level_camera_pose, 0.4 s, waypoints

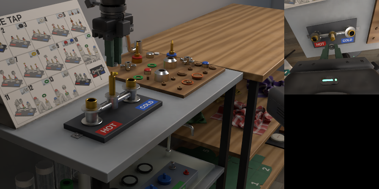R -71 376 1090, 0 100 0, 62 0 79, 19. Base. Camera 546, 1 40 92, 100 -1 0
R482594522500600500562500579019 B500500500

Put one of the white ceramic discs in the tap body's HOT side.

R469603508500600500557500582013
